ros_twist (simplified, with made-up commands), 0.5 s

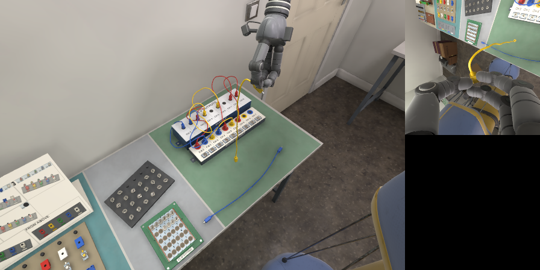R 452 -386 507, 7 62 -79, -41 -70 -59, 0, tips 0 -11 161, 15 16 163, -15 0 158. Base. Camera 494 119 921, 15 -60 -79, -98 -20 -4

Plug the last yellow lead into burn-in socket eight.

twist: {linear: {x: 0.010, y: 0.049, z: -0.003}, angular: {x: -0.01, y: -0.16, z: 0.36}}
gripper: {position: 0.000}
thumb: {thumb_x: 0.000, thumb_y: 0.000, thumb_z: 0.000}
index: {index_x: 0.000, index_y: 0.000, index_z: 0.000}
middle: {middle_x: 0.000, middle_y: 0.000, middle_z: 0.000}
cmd_vel: {linear: {x: 0.000, y: 0.000}, angular: {z: 0.000}}
